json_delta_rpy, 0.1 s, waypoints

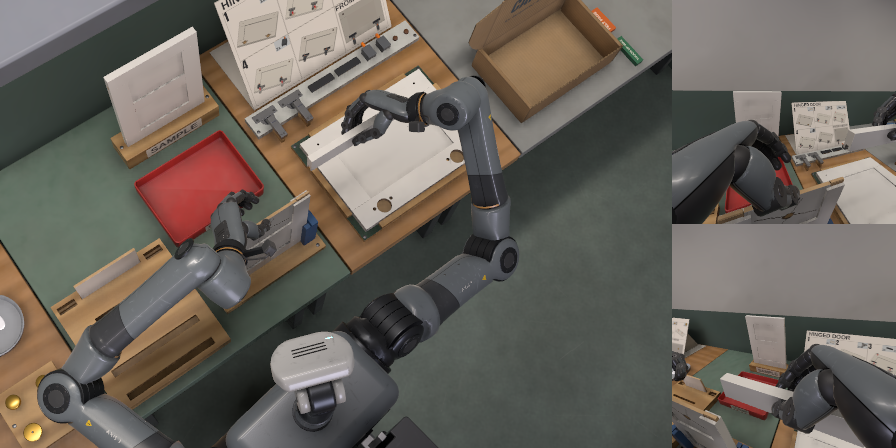R 381 -440 360, 10 62 -78, 99 -12 4, 9, tips 17 33 123, 25 59 124, 6 58 124, -13 57 121. L 395 -195 333, -6 -67 -74, -98 17 -7, 32, tips 17 -23 124, 26 -71 124, 6 -71 125, -15 -71 121. Base. Camera -44 216 1929, 19 -30 -94, -70 -71 8

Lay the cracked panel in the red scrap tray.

{"right": {"position": {"x": 0.2, "y": 1.1, "z": 0.7}, "rotation": {"roll": 0.4, "pitch": -0.1, "yaw": 0.0}, "grip": 0.00, "thumb": {"thumb_x": 4.8, "thumb_y": 35.5, "thumb_z": -17.5}, "index": {"index_x": -2.1, "index_y": -20.4, "index_z": -8.7}, "middle": {"middle_x": 0.0, "middle_y": -12.8, "middle_z": -6.0}, "ring": {"ring_x": 0.0, "ring_y": -4.6, "ring_z": -1.8}}, "left": {"position": {"x": -3.2, "y": -8.1, "z": -9.1}, "rotation": {"roll": -0.5, "pitch": 0.7, "yaw": 0.0}, "grip": 0.23, "thumb": {"thumb_x": 0.0, "thumb_y": -5.0, "thumb_z": 0.0}, "index": {"index_x": 0.0, "index_y": 4.0, "index_z": 0.0}, "middle": {"middle_x": 0.0, "middle_y": 5.0, "middle_z": 0.0}, "ring": {"ring_x": 0.0, "ring_y": 5.0, "ring_z": 0.0}}, "base": {"forward": 0.5, "left": 0.0, "turn_left": 0.0}}
